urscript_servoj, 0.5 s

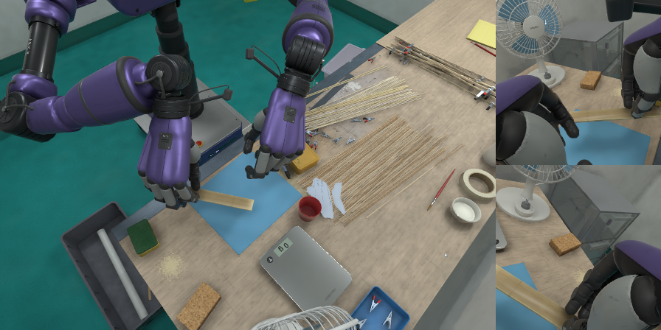R joints 66 44 -50 107 33 -112 93, 826 -450 118, 7 7 -99, 58 -81 -1, 9, tips 27 64 217, 36 96 219, 7 101 218, -22 99 213, -49 99 191. L joints 85 -2 -73 56 83 -54 22, 867 -272 138, -27 -37 -89, -78 62 -2, 25, tips 29 -46 196, 29 -119 197, 11 -76 130, -17 -70 116, -37 -68 105. Torso joints 353. Camera 1226 -600 866, -40 37 -84, 67 74 0
servoj([1.1456, 0.7653, -0.8704, 1.8619, 0.5778, -1.9630, 1.6149]) # right
rq_move(242) # right
set_thumb([0.027, 0.064, 0.217]) # right
set_index([0.036, 0.096, 0.219]) # right
set_middle([0.007, 0.101, 0.218]) # right
set_ring([-0.022, 0.099, 0.213]) # right
set_little([-0.049, 0.099, 0.191]) # right
servoj([1.4838, -0.0292, -1.2672, 0.9860, 1.4449, -0.9398, 0.3882]) # left
rq_move(216) # left
set_thumb([0.029, -0.046, 0.196]) # left
set_index([0.029, -0.119, 0.197]) # left
set_middle([0.011, -0.076, 0.130]) # left
set_ring([-0.017, -0.070, 0.116]) # left
set_little([-0.037, -0.068, 0.105]) # left
set_torso([0.353])

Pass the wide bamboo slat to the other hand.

servoj([1.1013, 0.8365, -0.8489, 2.0360, 0.6739, -1.8930, 1.5010]) # right
rq_move(255) # right
set_thumb([0.029, 0.089, 0.208]) # right
set_index([0.036, 0.084, 0.214]) # right
set_middle([0.007, 0.095, 0.216]) # right
set_ring([-0.021, 0.094, 0.212]) # right
set_little([-0.049, 0.098, 0.191]) # right
servoj([1.5278, -0.0300, -1.4177, 1.0152, 1.5203, -0.8322, 0.4531]) # left
set_thumb([0.029, -0.046, 0.195]) # left
set_ring([-0.018, -0.070, 0.115]) # left
set_little([-0.036, -0.069, 0.104]) # left
